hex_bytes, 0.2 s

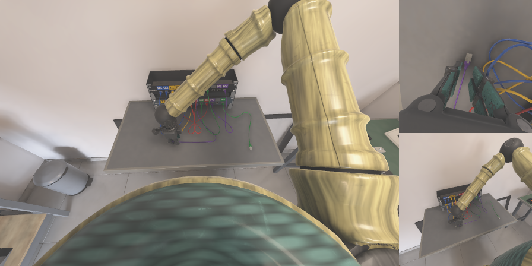R -134 637 424, 0 99 16, 3 -16 99, 27. Base. Head -3 54. Camera 675, 0 81 59, 100 0 0

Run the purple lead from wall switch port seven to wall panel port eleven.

7FF804802800800800C35800800800800800
